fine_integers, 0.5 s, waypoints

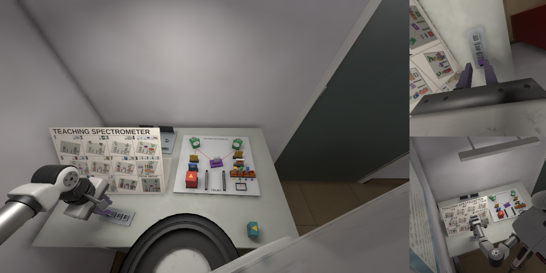R 518 250 100, 0 -1 -100, -87 50 -1, 26. Base. Head -20 48. Camera 244 -27 654, 63 -23 -74, -34 -94 0
51763,25004,9991,15708,-27134,156,2593,0,0,0,-3483,8361

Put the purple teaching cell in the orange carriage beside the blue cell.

51622,26226,8590,15718,-27206,52,2593,-15,-2,0,-3498,8367
